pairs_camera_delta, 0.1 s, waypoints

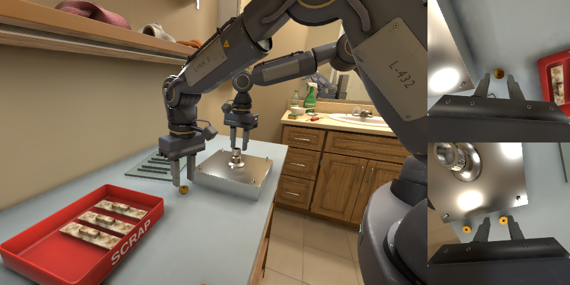R 91 12 721, -3 95 31, -82 -20 54, 36. L -80 95 524, -3 95 32, -70 21 -68, 36. Base. Camera 301, 3 -95 -31

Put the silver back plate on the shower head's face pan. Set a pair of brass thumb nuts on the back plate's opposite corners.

R: position x=+3 y=+13 z=+30 rotation rx=+0.7 ry=-13.6 rz=-4.0 | L: position x=+0 y=+0 z=+0 rotation rx=-0.3 ry=+0.7 rz=+0.3 | base forward=+0 left=+0 turn_left=+0.0
